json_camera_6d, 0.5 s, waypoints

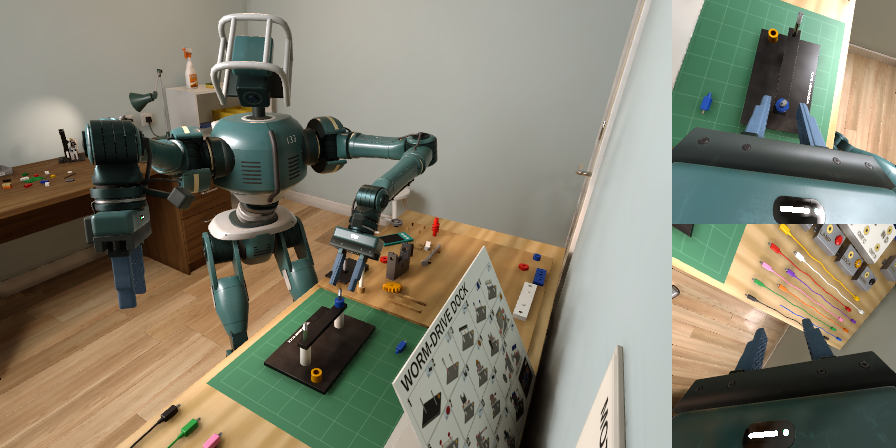R -291 97 583, 4 98 17, 23 16 -96, 50. L 16 134 926, -33 93 -16, -86 -23 44, 36. Base. Camera 637, 3 -91 -42
{"right": {"position": [-0.291, 0.097, 0.583], "rotation": [0.971, -0.075, 0.225, 0.235, 0.160, -0.959], "gripper": 0.050}, "left": {"position": [0.016, 0.134, 0.926], "rotation": [-0.376, -0.284, -0.882, -0.864, -0.235, 0.445], "gripper": 0.036}, "base": [0.000, 0.000, 0.000]}

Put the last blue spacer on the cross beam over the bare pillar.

{"right": {"position": [-0.291, 0.098, 0.583], "rotation": [0.971, -0.075, 0.225, 0.235, 0.160, -0.959], "gripper": 0.050}, "left": {"position": [0.123, 0.065, 0.954], "rotation": [-0.044, -0.230, -0.972, -0.996, -0.063, 0.060], "gripper": 0.044}, "base": [0.000, 0.000, 0.000]}
